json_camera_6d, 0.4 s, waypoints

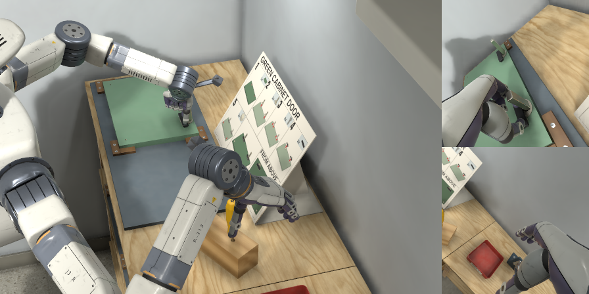R 74 144 1412, 1 79 62, 86 -32 40, 96, tips 15 -12 123, 21 106 124, 4 106 125, -13 107 122, -28 104 102. L -111 -92 2196, 2 78 62, 26 60 -76, 11, tips 13 -26 122, 17 -62 123, 7 -43 69, -10 -40 61, -21 -39 55. Base. Camera 1328, 0 -79 -61
{"right": {"position": [0.074, 0.144, 1.412], "rotation": [-0.512, -0.528, 0.677, 0.859, -0.321, 0.398], "gripper": 0.096, "thumb": [0.015, -0.012, 0.123], "index": [0.021, 0.106, 0.124], "middle": [0.004, 0.106, 0.125], "ring": [-0.013, 0.107, 0.122], "little": [-0.028, 0.104, 0.102]}, "left": {"position": [-0.111, -0.092, 2.196], "rotation": [0.966, -0.177, 0.189, 0.258, 0.597, -0.759], "gripper": 0.011, "thumb": [0.013, -0.026, 0.122], "index": [0.017, -0.062, 0.123], "middle": [0.007, -0.043, 0.069], "ring": [-0.010, -0.040, 0.061], "little": [-0.021, -0.039, 0.055]}, "base": [0.000, 0.000, 0.000]}

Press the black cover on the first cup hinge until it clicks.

{"right": {"position": [0.077, 0.141, 1.417], "rotation": [-0.512, -0.526, 0.679, 0.859, -0.317, 0.402], "gripper": 0.096, "thumb": [0.015, -0.012, 0.123], "index": [0.021, 0.106, 0.124], "middle": [0.004, 0.106, 0.125], "ring": [-0.013, 0.107, 0.122], "little": [-0.028, 0.104, 0.102]}, "left": {"position": [-0.114, -0.103, 2.194], "rotation": [0.965, -0.161, 0.205, 0.261, 0.605, -0.752], "gripper": 0.021, "thumb": [0.015, -0.020, 0.124], "index": [0.015, -0.073, 0.125], "middle": [0.007, -0.044, 0.071], "ring": [-0.010, -0.040, 0.064], "little": [-0.021, -0.039, 0.058]}, "base": [0.000, 0.000, 0.000]}
